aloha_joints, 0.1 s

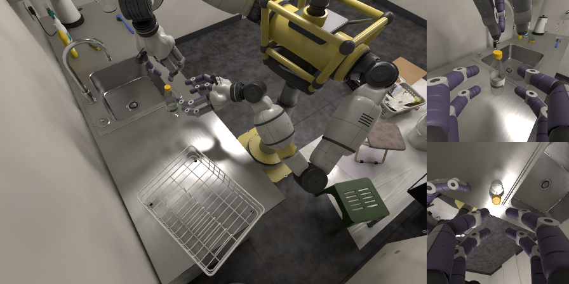R joints 120 33 -101 84 121 -110 120, 664 -297 295, -21 -9 -97, 38 -93 0, 39, tips 29 -33 234, 29 32 234, -29 32 234, -29 -32 234. L joints 52 13 -56 124 -150 67 -60, 633 -203 180, 53 -77 -36, -83 -56 -1, 94, tips 29 60 234, 29 -60 235, -29 -60 235, -29 59 235. Torso joints 614. Camera 1032 468 1024, -33 -40 -86, -76 64 0
[0.911, 0.231, -0.980, 2.161, -2.613, 1.167, -1.044, 0.47, 0.029, 0.060, 0.234, 0.029, -0.060, 0.235, -0.029, -0.060, 0.235, -0.029, 0.059, 0.235, 2.096, 0.573, -1.767, 1.459, 2.108, -1.919, 2.086, 0.20, 0.029, -0.033, 0.234, 0.029, 0.032, 0.234, -0.029, 0.032, 0.234, -0.029, -0.032, 0.234, 0.614]

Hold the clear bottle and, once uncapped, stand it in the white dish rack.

[0.912, 0.231, -0.979, 2.160, -2.611, 1.168, -1.044, 0.47, 0.029, 0.060, 0.234, 0.029, -0.060, 0.235, -0.029, -0.060, 0.235, -0.029, 0.060, 0.235, 2.097, 0.575, -1.765, 1.462, 2.106, -1.917, 2.084, 0.20, 0.029, -0.033, 0.234, 0.029, 0.032, 0.234, -0.029, 0.032, 0.234, -0.029, -0.033, 0.234, 0.613]
